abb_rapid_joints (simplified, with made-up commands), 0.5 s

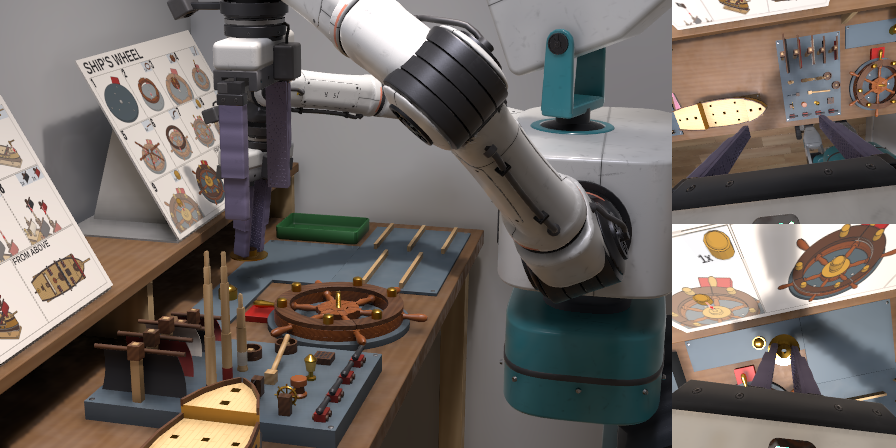R joints 98 32 -85 79 -92 97 -113, 567 -197 71, 12 -4 -99, -35 -94 0, 25. L joints 155 46 -122 90 132 -110 39, 380 290 289, 0 0 -100, 0 -100 0, 128. Torso joints 214. Base. Camera 1 1392 584, 25 -93 -27, -97 -26 -1
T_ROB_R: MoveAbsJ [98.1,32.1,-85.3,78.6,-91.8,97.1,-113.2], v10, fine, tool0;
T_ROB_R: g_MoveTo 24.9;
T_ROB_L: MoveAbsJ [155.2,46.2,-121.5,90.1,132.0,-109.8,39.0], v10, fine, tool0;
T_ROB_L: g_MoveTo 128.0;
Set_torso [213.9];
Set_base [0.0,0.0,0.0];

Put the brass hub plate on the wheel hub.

T_ROB_R: MoveAbsJ [100.7,32.6,-83.8,104.0,-85.3,99.7,-87.8], v300, fine, tool0;
T_ROB_R: g_MoveTo 0.0;
T_ROB_L: MoveAbsJ [155.2,46.2,-121.5,90.1,132.0,-109.7,39.0], v10, fine, tool0;
